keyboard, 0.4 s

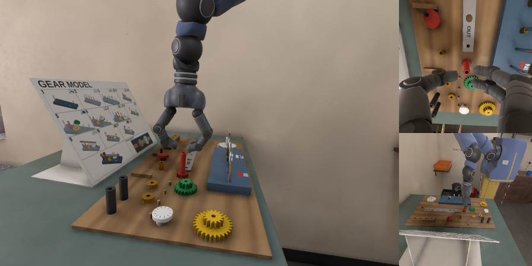R -37 177 527, -1 100 0, 99 1 -13, 27, tips 0 -26 159, 15 24 160, -15 24 160. Base. Camera 272, 1 24 97, 100 -6 0

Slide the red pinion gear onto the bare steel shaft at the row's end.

> f26
